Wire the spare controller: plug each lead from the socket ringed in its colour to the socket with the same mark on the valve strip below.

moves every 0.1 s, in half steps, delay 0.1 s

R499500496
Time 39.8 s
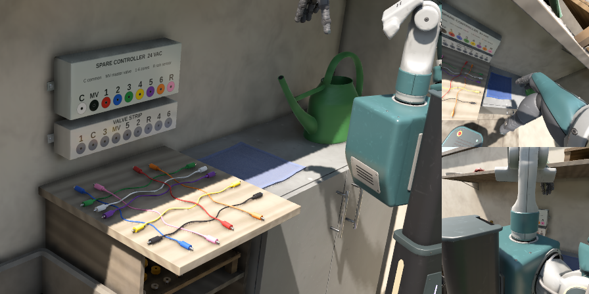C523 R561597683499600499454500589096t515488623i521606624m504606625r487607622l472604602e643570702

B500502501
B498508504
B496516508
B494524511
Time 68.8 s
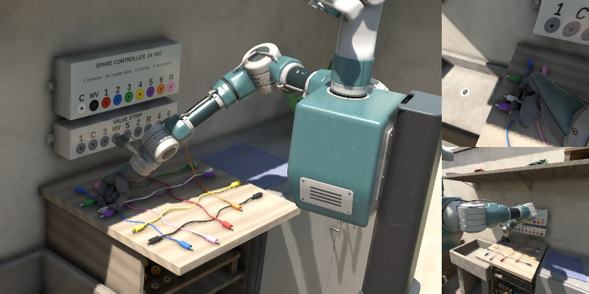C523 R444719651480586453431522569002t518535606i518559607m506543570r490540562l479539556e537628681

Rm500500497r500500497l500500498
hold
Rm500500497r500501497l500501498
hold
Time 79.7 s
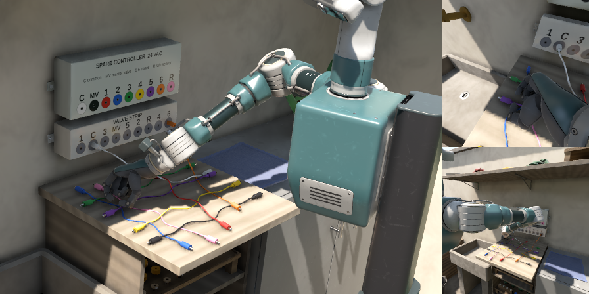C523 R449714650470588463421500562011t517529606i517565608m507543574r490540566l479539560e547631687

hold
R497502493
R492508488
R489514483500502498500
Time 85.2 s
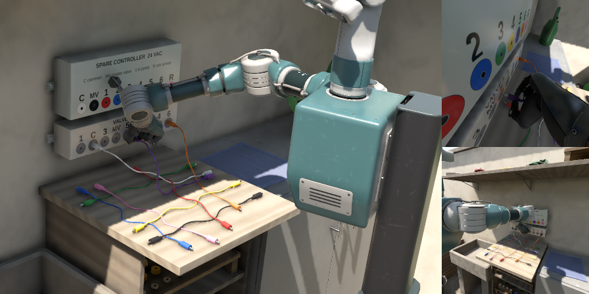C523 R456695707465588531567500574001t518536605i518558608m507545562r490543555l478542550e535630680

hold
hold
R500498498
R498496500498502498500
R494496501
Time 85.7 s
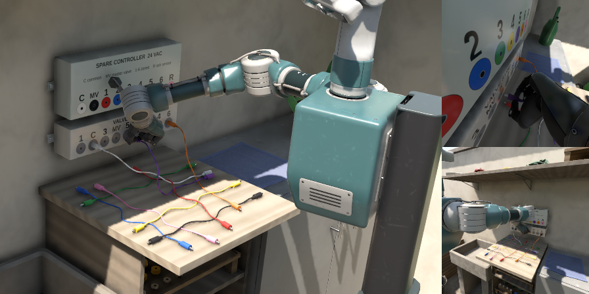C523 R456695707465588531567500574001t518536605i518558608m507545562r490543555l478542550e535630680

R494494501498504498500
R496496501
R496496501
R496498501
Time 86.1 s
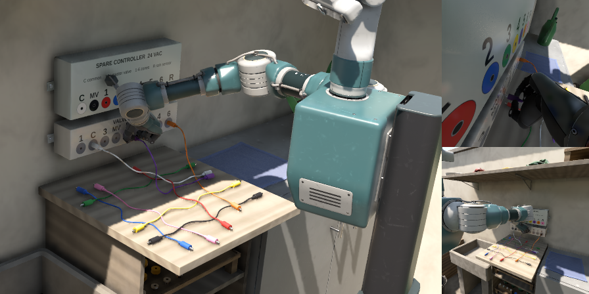C523 R454694708468589531568500573001t518536605i518558608m507545562r490543555l478542550e533630678

R496498501502500502500
R498498502
R498498502503500503500t501510495i502490494m500500501l500500501
R495498503503500503500t501512494i502489493
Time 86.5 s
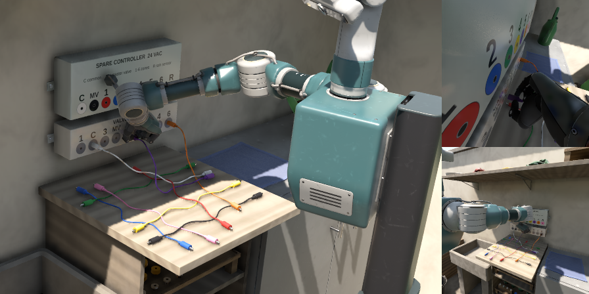C523 R454694708467589531569500573001t517536605i518558608m507545562r490543555l478542550e532631678

Rt502514493i503487492
R496498501t503516492i503485491
R496498501t504518490i504483489
Rt504519488i504482487
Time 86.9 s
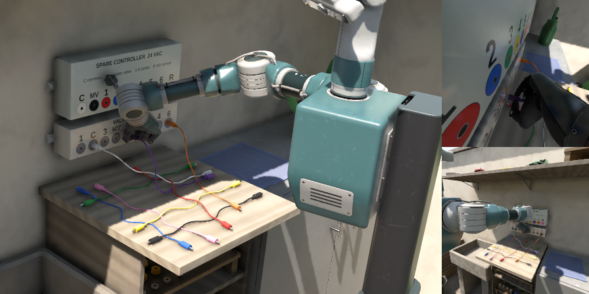C523 R453694709466588533569500573001t516536605i518559607m507545563r490543555l478542551e532631678

hold
hold
Rt504520488i504481487
R496498501
R493496503
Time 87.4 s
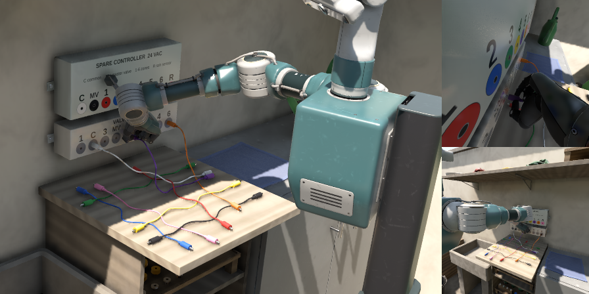C523 R453694709466588533569500573001t516536605i518559607m507545563r490543555l478542551e532631677

R491496504
R490498506
R490498506
R488496506
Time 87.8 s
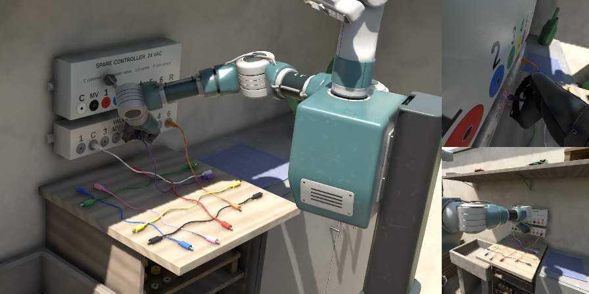C523 R453694709466588533569500573000t515537605i518559607m507545563r490543555l478542551e531631677

R486496507
R486498509
R486498509
hold
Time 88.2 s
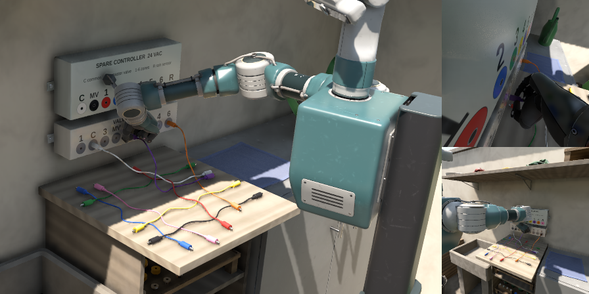C523 R452694710466588533569500573000t514537605i518559608m507545563r490543555l478542551e530632676

hold
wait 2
R493496503t505517490i503483489
R496496501t502507496i501492496
Rt500499500i499500500
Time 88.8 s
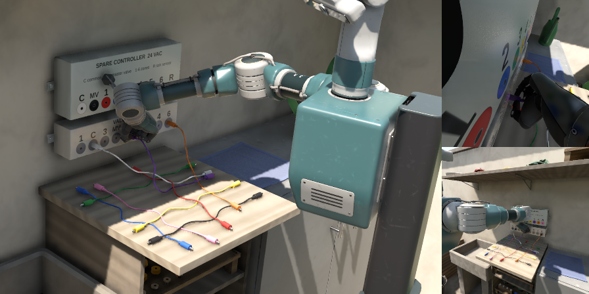C523 R452694710466588533569500573000t514537605i519559608m507545563r490543555l478542551e530632676

Ri500501500
R498498498t501498500i500502500
R506498493t500497501i500502500
R513490487t500496501i500503500
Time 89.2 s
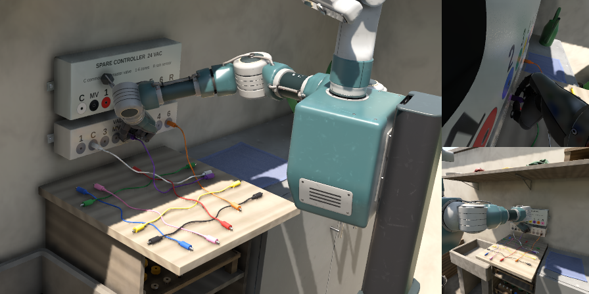C523 R451694711466588533569500573004t514535605i518561608m507545563r490543555l478542551e530631676

R520484484t500498500
R530478484t501499500m500499503r500498502l501499502e523480517
R540480488498498500500t504502501i500497500m499498511r500497511l501497509
R538502496t504504501i500495500
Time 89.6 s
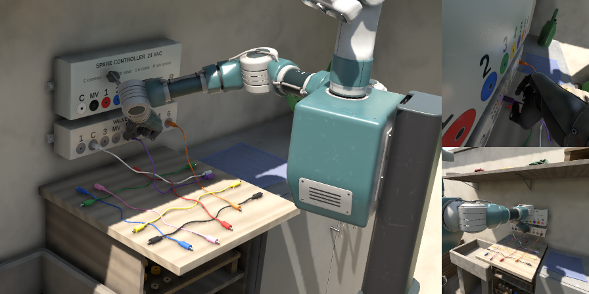C523 R456691708465588533568500573007t514532605i518564608m507545565r490542557l478541552e534629679

R530530503500498500500i500495500m500500507
R516552504i500496500
R504564499500502500500t500494500i500504500
R501568496500508500500t498491501i499506500
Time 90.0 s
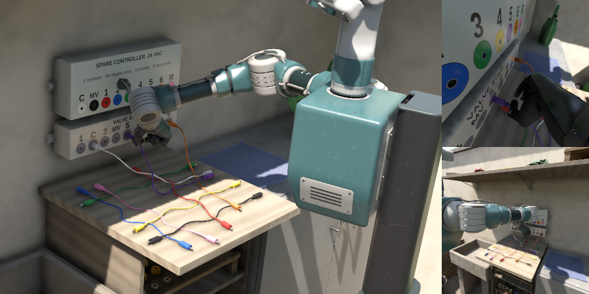C523 R461698709465588532567500574000t519536605i518558608m506544574r490540566l478539560e539630682

R499568496500512498500t498490502i499506500
R497556497500514500500t499493501e469530473
R499544494500514500500
R501530494500510500500
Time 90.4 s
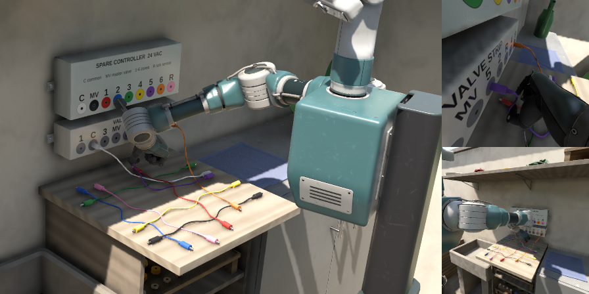C523 R460711709468588534574500568014t517526606i517565608m506544574r490540566l478539560e534638678

R501518496500506500500t499500500
Rt500501500
hold
Rt500501501
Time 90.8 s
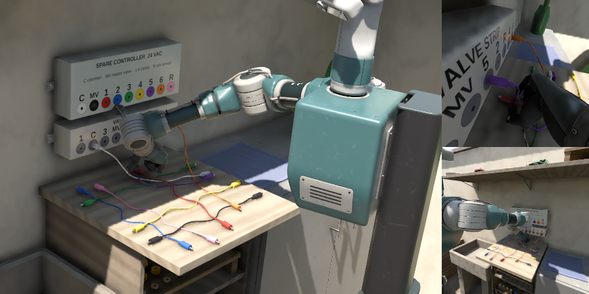C523 R460715708469588535576501565013t517527606i517565608m506544574r490540566l478539560e532641675

Rt500501501
Rt500502500
hold
R500502500
R497506505502504500500t500501500
R492512510502506498500
R487516513500508498500
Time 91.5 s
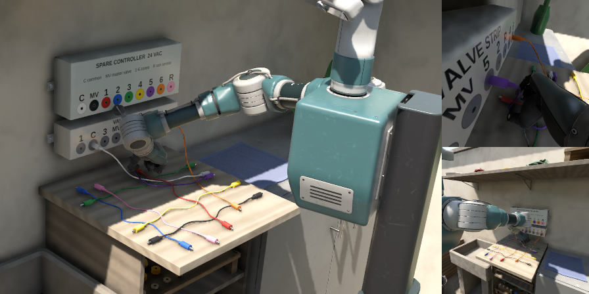C523 R460715709470588536577500564011t517529606i517565608m506544574r490540566l478539560e531642675

R489520512500506500500
R495522505
R500518502i500498499
R500512498t500503499i501496498m500500498r500500498l501501499
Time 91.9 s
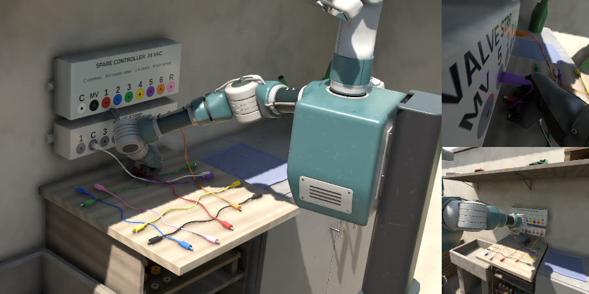C523 R458720712472588537580500561010t518530606i517565608m506544574r490540566l478539560e527645670

R500508498t500499500i500499499m499500500r501500500l501501500
R500506498t500502500i501498500m500500499r500500499l500500499
Rt499499501i500500501m500500501r500500501l500500501
Rt499501501i500498500m500500499r500500499l500500499
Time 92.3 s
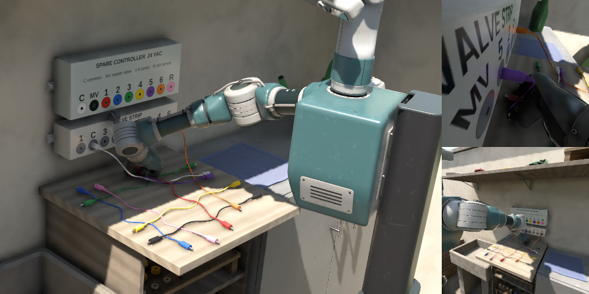C523 R458721712471588537580500561007t518532605i518563607m506544573r490540565l479539559e526646669

Rt499504500i500495499m500500497r500500497l501500497
Rt500505499i501495498
Rt500504499i501495499m500500497r500500497l501500497
Rt500504499m500500497r500500497l501500498
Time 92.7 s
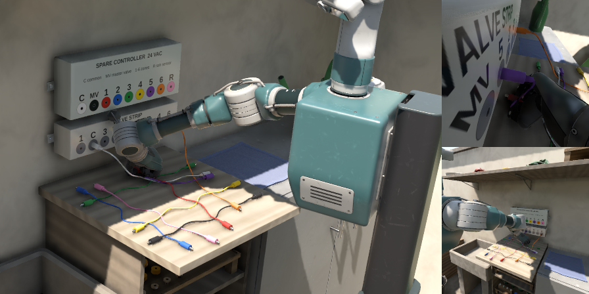C523 R458721712471588537580500561002t518535605i518560606m506544571r490540563l479539557e526646669

Rm500500497l500500498
Ri500495498m500500497r500500497l500500498
Rt499504499m500500497l500500498
Rm500500497r500501497l500501498
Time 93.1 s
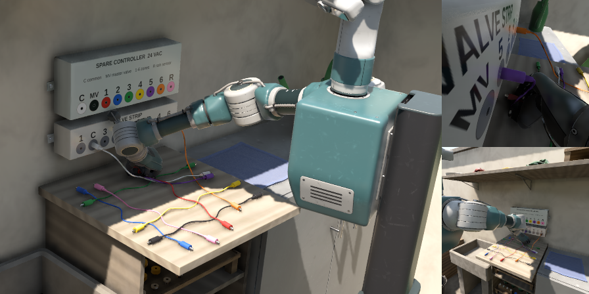C523 R458721712471588538580500561001t519536604i519559606m506544567r490540560l479539554e526646669

hold
Ri501495499m500501498l500501499
Rt500506498i501493498r499501499l500501499
R504502493t501512494i503488494m500501500r499502500l500501500
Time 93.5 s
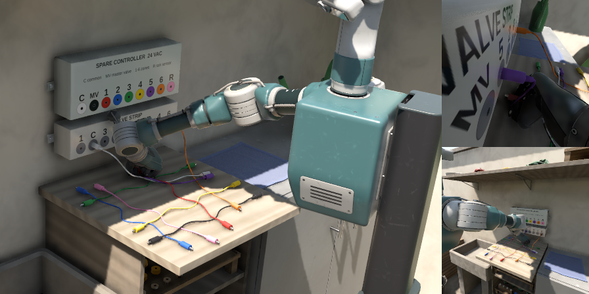C523 R458721712471588538580500561001t518536605i518559607m506544563r490541557l479540552e526646669

R507496489t502518491i504483490l500501500
R512480484500496498500t501518490i502483489r500501499
R518464482500492500500i501482489m500500499l500500499
R518444486500484500500t501514492i503486492l500500499e535460543
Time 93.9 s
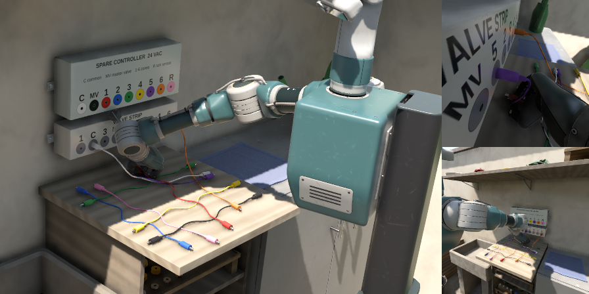C523 R459719710471588537578499562000t518537605i518559607m506545564r490543557l478542552e528645671

R512430490500480500500t501510495i502489495r500501499e536450541
R508422494500480500500t501513493i503487493e533452534
R505420495500484500500t501512494i502488494e529456527
R503422497500490500500t501508496i502491496m500500499e520460519
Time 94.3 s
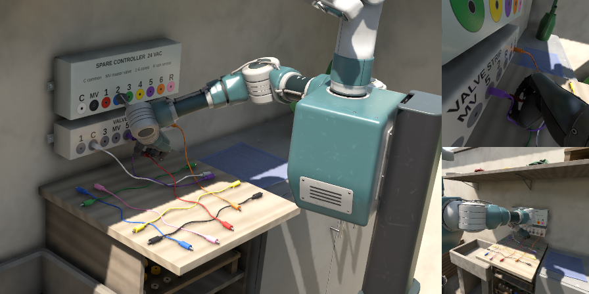C523 R461704709466588533569500572000t518536605i518559607m506545563r490543556l478542551e537635680

R503430497
R500448498
R500470498m500500501
R500488498
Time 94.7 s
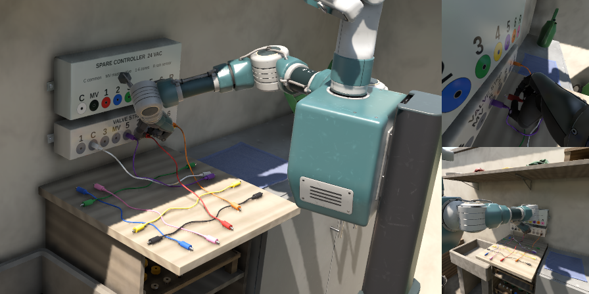C523 R461691709465588532567500574001t518536606i519559608m506545562r490543556l478542551e540628683

hold
hold
R501498496
R501494496
R501484494500498500500
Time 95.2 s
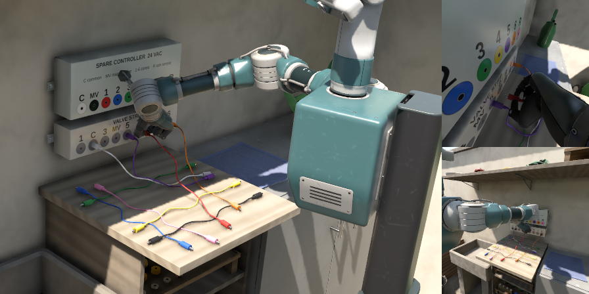C523 R461690709465588532567500574001t518536606i519559608m506545563r490543556l478542551e541628683

R502468492
R500440490500496500500
R499416485500492500500
R498402481502492500500e511452505
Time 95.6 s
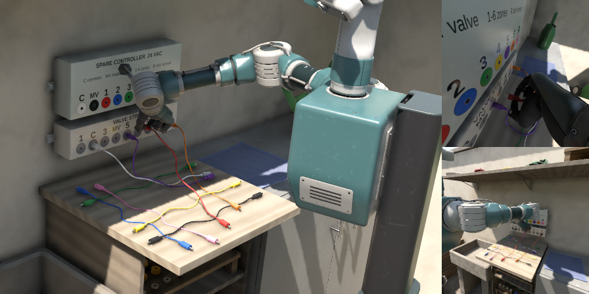C523 R461684708465588531566500575001t518536606i519559608m506545563r490543556l478542551e542625684

R495400478502492500500e502446498
R485404474500492500500
R478414468500492498500
R470434460500492498500
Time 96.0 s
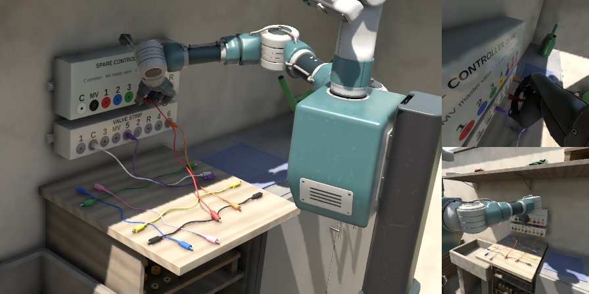C523 R460663703462588529561500579001t518536606i519559608m506545563r490543556l478542551e543614684

R462462452500492500500
R454500442
R451536438e442516464
R450562440e439524460
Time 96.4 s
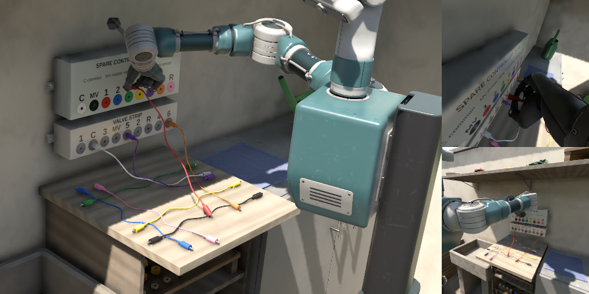C523 R452655694461588527557500582001t518536606i519559608m506545563r490543556l478542551e536611680

R455574445500502500500
R462582450500506500500
R463586455500508500500
R465588457502508502500
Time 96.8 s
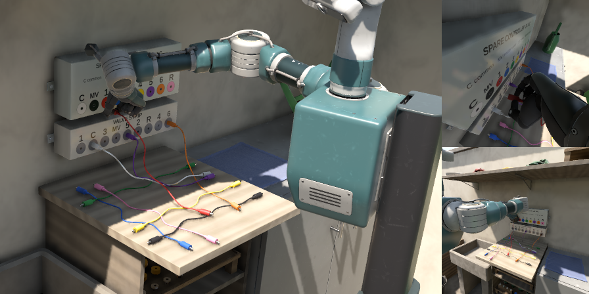C523 R442670682462588528558500581001t518536606i519559608m506545563r490543556l478542551e524618671

R468582462502506500500e451546444
R469570473505506497500e454542438
R471554485510506492500t500510495i501490494e453540428
R474540498517506487500t500508496i501491495
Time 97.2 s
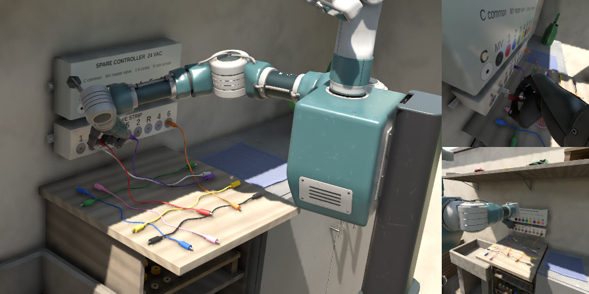C523 R434688675465588531563498578001t518536606i519559608m506545563r490543556l478542551e514629659

R478522507520506486500t501510495i502490494
R486512507515504489500t501512494i502488494
R495504505510502494500t502514492i503486492
R502500500505502497500t501512494i502488494m500500499
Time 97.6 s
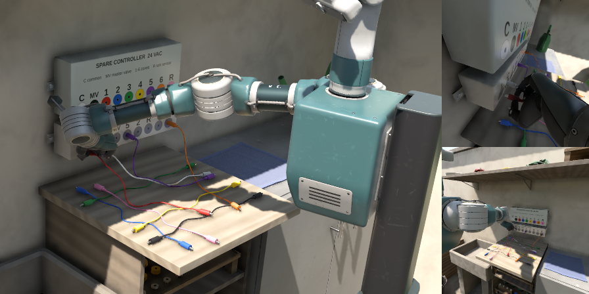C523 R430694676475587542565483574001t518536606i518558608m506545563r490543556l478542551e505636643

Rt501508496i502491496
hold
R502498498i502491495
hold
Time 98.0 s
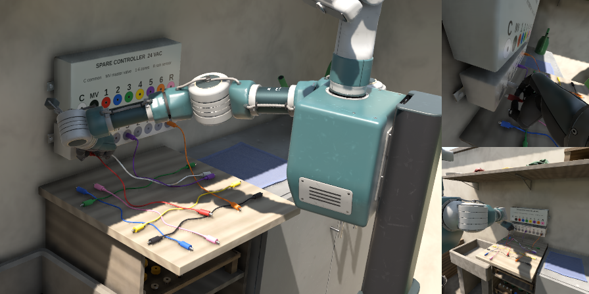C523 R430695677476587544565481573001t518536606i519558608m506545562r490543556l478542551e504637640

hold
hold
hold
R505498497
hold
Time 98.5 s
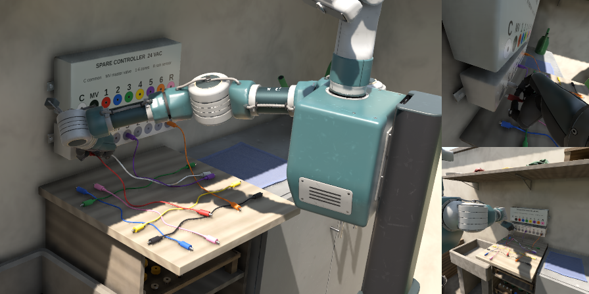C523 R429695677476587544565481573001t518536606i519558608m506545562r490543556l478542551e504637640

hold
hold
R500496498
R498496498498504498500t501509495m500500501
R496496499497508495500
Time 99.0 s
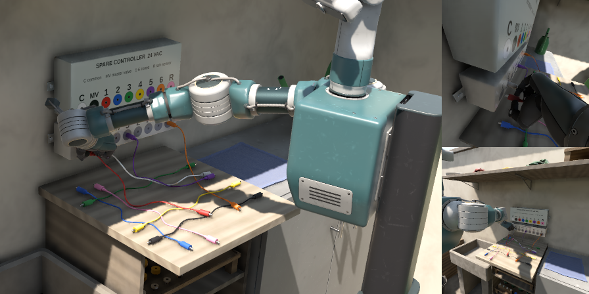C523 R430694677476587544566481573001t518536606i519558608m506545562r490543556l478542551e505637641

R497498497497508495500
R501496496498506498500t501510495i502490495
R504496499
hold
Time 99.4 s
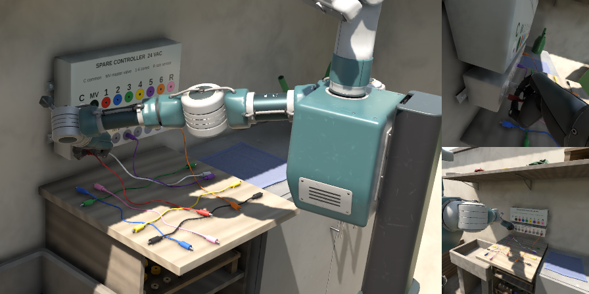C523 R428694677481588543569480570001t518536606i519558608m506545563r490543556l478542551e501640626

hold
hold
hold
R507498495500498500500e506496536
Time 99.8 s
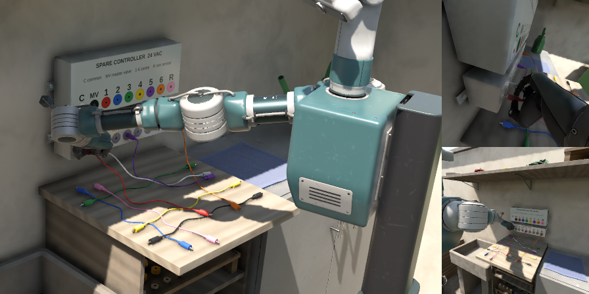C523 R428695678481588543569480570001t518536606i520558608m506545563r490543556l478542551e501641624

R509498496502496502500e512494566
R511496496503494503500e518496568
R513498495503494503500
R510498492502494502500
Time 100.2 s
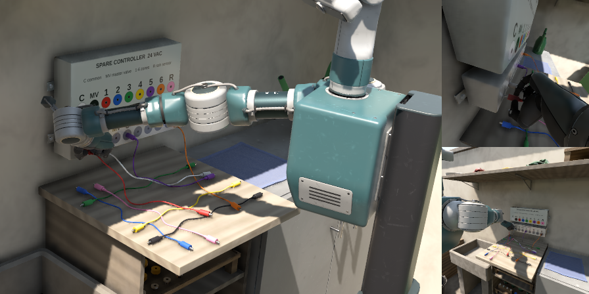C523 R429694677479588544567480571001t518536606i520558608m506545563r490543556l478542551e503639635

R506498493502496502500
hold
hold
hold
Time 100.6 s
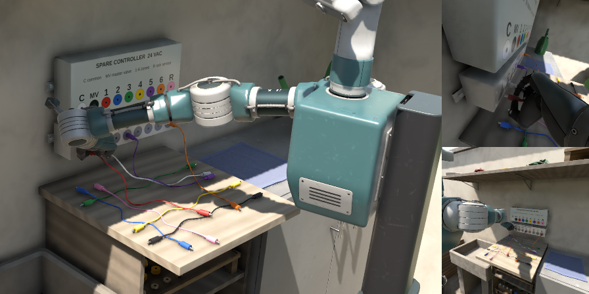C523 R430694677477587544566480573001t518536606i520558608m506545563r490543556l478542551e505639641

R502500498498502500500
R498500500497510497500
R496498499497514497500
hold
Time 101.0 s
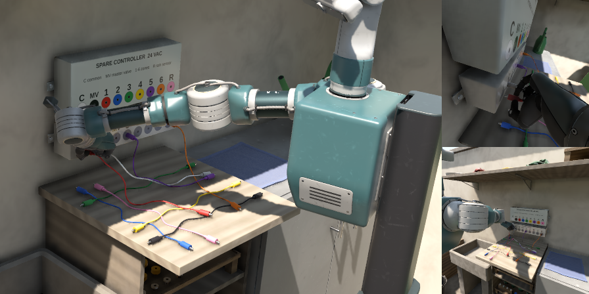C523 R429695677480588544569481570001t518536606i520558608m506545563r490543556l478542551e504640637

Rt502513493i501488493
Rt502510495i500491495
hold
Re494504470
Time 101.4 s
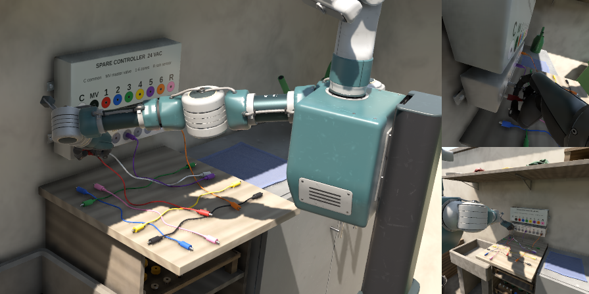C523 R429695677481588544570481569001t518536606i521558608m506545563r490543556l478542551e501640628

hold
Ri501490495
Ri501491495
hold
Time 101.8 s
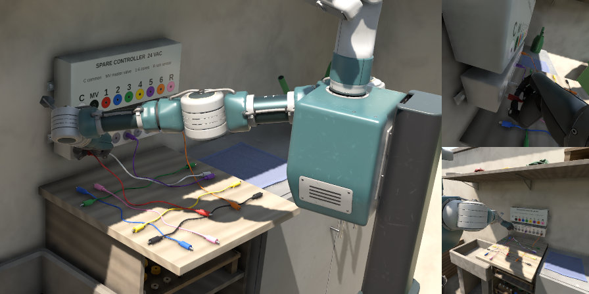C523 R429695677481588544570481569001t519536606i518558608m506545563r490543556l478542551e501641624

hold
hold
R507494497e496506483
Re493506476
R505492497500500500500e501498513
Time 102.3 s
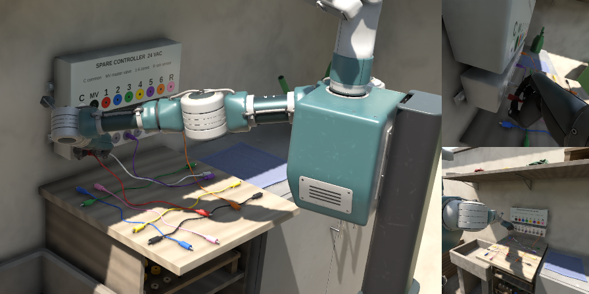C523 R429695677482588544570481569001t519536606i518558608m506545563r490543556l478542551e500641623

R509492498e504494548
R510494502e502498529
R505494503
R505498497
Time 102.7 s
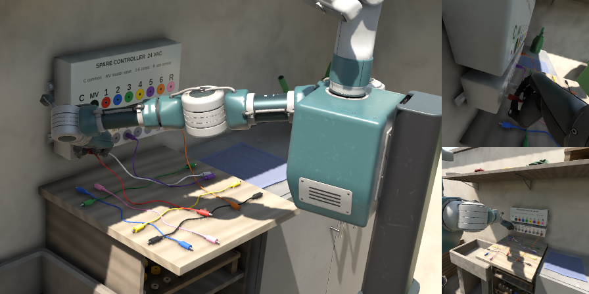C523 R429694678482588544570481568001t519536606i518558608m506545563r490543556l478542551e501640627

hold
hold
hold
hold
R505498495502496502500
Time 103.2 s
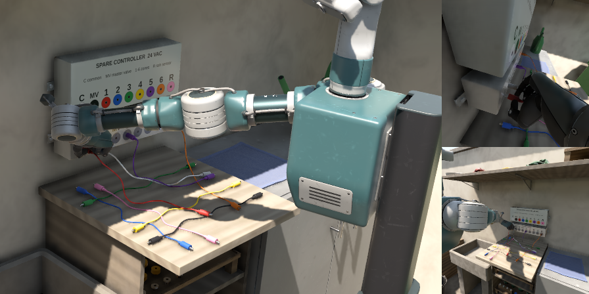C523 R429694678482588544570481569001t519536606i518558608m506545563r490543556l478542551e501640626

R510498494503492503500
R515498497503490503500t500511494i502489495
R513498497502492502500t501514492i503487493
R507498495502496502500t501513493i503488494
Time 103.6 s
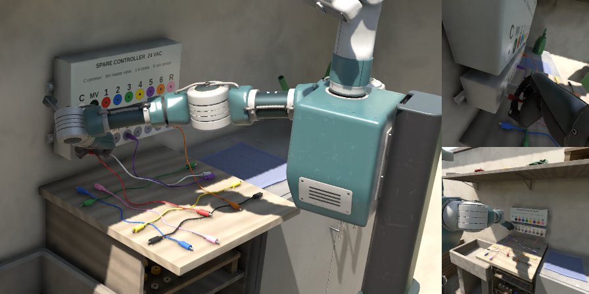C523 R430694677478587544567480572001t519536606i518558608m506545563r490543556l478542551e505640639

Rt501510495i502490495m500500499
Rt501510494
hold
hold
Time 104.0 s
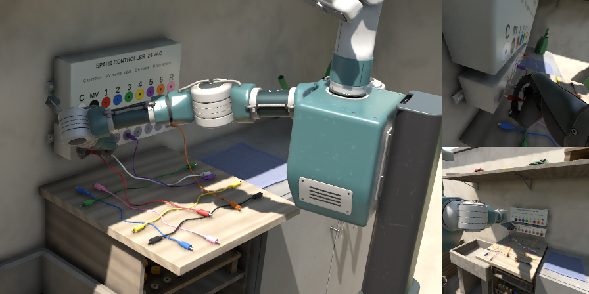C523 R430694677476586545566481573001t518536606i521558608m506545562r490543556l478542551e506640642

hold
R500498498498502498500m500500501
R498500498497506497500i500491495
R495500497495510495500
